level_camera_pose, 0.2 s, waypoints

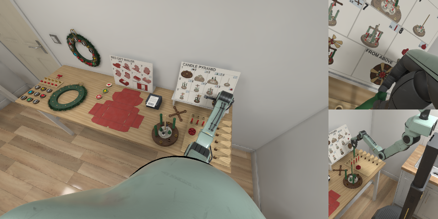R 377 749 576, 0 100 0, 55 0 84, 5, tips 19 38 148, 21 72 150, 8 52 82, -13 48 73. Base. Camera 936, 0 80 60, 100 0 0
R594687394500600500555500584005t500500500i500500500m500500500r500500500 B500500500

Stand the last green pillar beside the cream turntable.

R594687394500600500555500584000t502518494i503482494m500500496r500501497
